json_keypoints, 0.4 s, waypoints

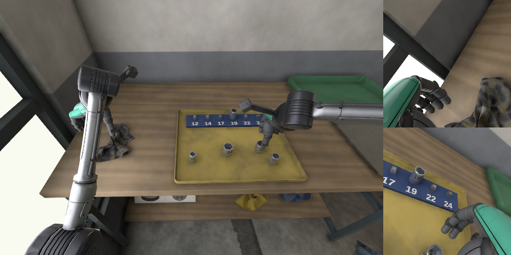R 500 -237 75, 1 0 -100, 95 -33 1, 51, tips 15 14 124, 24 79 125, 7 80 126, -10 40 66, -21 39 60. L 508 264 114, 0 1 -100, -50 -87 0, 60, tips 15 -9 124, 21 -84 126, 4 -85 125, -12 -85 122, -28 -87 109. Base. Head -1 39. Camera 128 -1 488, 71 -1 -70, -1 -100 0
{"right": {"points": [499.2, -237.2, 195.0, 466.8, -225.2, 74.8, 533.5, -248.1, 75.2], "thumb": [14.7, 13.9, 124.4], "index": [23.8, 79.1, 125.4], "middle": [6.6, 79.7, 125.8], "ring": [-9.8, 40.1, 65.8], "little": [-21.2, 39.0, 59.6]}, "left": {"points": [508.0, 263.3, 233.6, 487.5, 229.6, 113.4, 527.7, 298.9, 113.8], "thumb": [15.0, -9.2, 124.1], "index": [21.2, -84.2, 125.5], "middle": [4.4, -84.6, 125.5], "ring": [-12.5, -85.0, 121.7], "little": [-28.0, -87.3, 109.0]}, "base": [0.0, 0.0, 0.000], "head": [-0.012, 0.681]}

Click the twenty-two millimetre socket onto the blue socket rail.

{"right": {"points": [499.3, -238.1, 186.3, 469.9, -227.2, 66.1, 530.4, -248.0, 66.5], "thumb": [14.7, 17.9, 124.4], "index": [23.8, 75.1, 125.4], "middle": [6.6, 74.7, 125.8], "ring": [-9.9, 40.0, 65.8], "little": [-20.9, 38.9, 59.6]}, "left": {"points": [507.8, 262.9, 233.8, 487.4, 229.2, 113.6, 527.6, 298.5, 114.0], "thumb": [15.2, -9.2, 124.3], "index": [21.3, -84.6, 125.4], "middle": [3.6, -83.8, 125.6], "ring": [-12.1, -85.2, 121.2], "little": [-27.9, -87.4, 108.9]}, "base": [-0.1, -0.1, 0.000], "head": [-0.012, 0.678]}
